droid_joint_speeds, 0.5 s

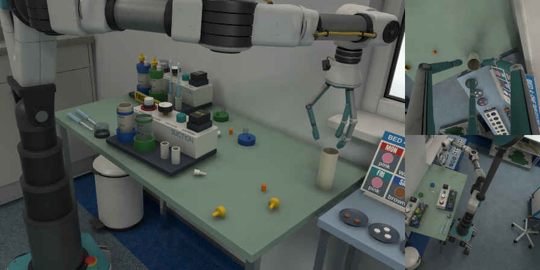R joints 93 63 -98 54 -86 86 -140, 587 -561 950, 0 1 -100, 64 -77 -1, 58, tips 0 -36 199, 31 18 200, -31 18 200. Torso joints 380. Base. Camera -241 -1096 1394, 55 72 -44, 80 -59 3

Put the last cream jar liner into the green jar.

[-0.03, -0.01, 0.00, -0.02, 0.01, -0.03, -0.01, 0.67, 0.000, 0.000, 0.000, 0.000, 0.000, 0.000, 0.000, 0.000, 0.000, 0.000, 0.000, 0.000, 0.000]
